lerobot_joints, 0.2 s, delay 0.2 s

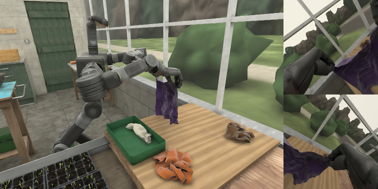R joints 126 84 -112 123 -111 46 -144, 480 -326 1084, 36 9 -93, 91 20 37, 0, tips 14 40 125, 22 52 126, 4 49 126, -13 47 121, -28 49 109. L joints 99 2 -85 118 34 -115 101, 422 -80 1085, 47 0 -88, -88 -2 -47, 0, tips 15 -41 125, 22 -53 126, 4 -52 125, -13 -47 122, -28 -49 109. Torso joints 281. Base. Camera 197 -1184 1379, 10 93 -36, 99 -12 -4
{"right_j1.pos": 126.4, "right_j2.pos": 84.3, "right_j3.pos": -111.7, "right_j4.pos": 122.6, "right_j5.pos": -111.2, "right_j6.pos": 46.1, "right_j7.pos": -143.9, "right_grip.pos": 0, "right_thumb_x.pos": 14.2, "right_thumb_y.pos": 40.0, "right_thumb_z.pos": 125.0, "right_index_x.pos": 22.2, "right_index_y.pos": 51.6, "right_index_z.pos": 126.0, "right_middle_x.pos": 3.8, "right_middle_y.pos": 49.1, "right_middle_z.pos": 126.4, "right_ring_x.pos": -12.6, "right_ring_y.pos": 46.9, "right_ring_z.pos": 121.2, "right_little_x.pos": -27.9, "right_little_y.pos": 48.9, "right_little_z.pos": 108.7, "left_j1.pos": 98.6, "left_j2.pos": 2.1, "left_j3.pos": -85.0, "left_j4.pos": 117.7, "left_j5.pos": 34.0, "left_j6.pos": -114.9, "left_j7.pos": 100.6, "left_grip.pos": 0, "left_thumb_x.pos": 14.5, "left_thumb_y.pos": -41.1, "left_thumb_z.pos": 124.7, "left_index_x.pos": 22.0, "left_index_y.pos": -52.5, "left_index_z.pos": 126.0, "left_middle_x.pos": 4.5, "left_middle_y.pos": -51.5, "left_middle_z.pos": 125.5, "left_ring_x.pos": -12.7, "left_ring_y.pos": -47.1, "left_ring_z.pos": 121.6, "left_little_x.pos": -27.9, "left_little_y.pos": -49.0, "left_little_z.pos": 109.3, "t1.pos": 281.1, "forward.pos": 0.0, "left.pos": 0.0, "turn_left.pos": 0.0}

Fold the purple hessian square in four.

{"right_j1.pos": 125.9, "right_j2.pos": 87.3, "right_j3.pos": -110.4, "right_j4.pos": 125.0, "right_j5.pos": -109.3, "right_j6.pos": 45.2, "right_j7.pos": -147.3, "right_grip.pos": 0, "right_thumb_x.pos": 15.9, "right_thumb_y.pos": 52.2, "right_thumb_z.pos": 121.0, "right_index_x.pos": 20.9, "right_index_y.pos": 44.1, "right_index_z.pos": 123.2, "right_middle_x.pos": 4.6, "right_middle_y.pos": 44.5, "right_middle_z.pos": 123.6, "right_ring_x.pos": -12.6, "right_ring_y.pos": 46.7, "right_ring_z.pos": 121.1, "right_little_x.pos": -27.9, "right_little_y.pos": 48.9, "right_little_z.pos": 108.7, "left_j1.pos": 113.3, "left_j2.pos": -3.3, "left_j3.pos": -91.3, "left_j4.pos": 119.1, "left_j5.pos": 54.9, "left_j6.pos": -115.2, "left_j7.pos": 120.4, "left_grip.pos": 0, "left_thumb_x.pos": 15.9, "left_thumb_y.pos": -52.6, "left_thumb_z.pos": 120.8, "left_index_x.pos": 20.7, "left_index_y.pos": -44.3, "left_index_z.pos": 122.9, "left_middle_x.pos": 4.7, "left_middle_y.pos": -48.0, "left_middle_z.pos": 123.8, "left_ring_x.pos": -12.0, "left_ring_y.pos": -46.5, "left_ring_z.pos": 121.7, "left_little_x.pos": -27.6, "left_little_y.pos": -49.4, "left_little_z.pos": 109.2, "t1.pos": 280.8, "forward.pos": 0.0, "left.pos": 0.0, "turn_left.pos": 0.0}
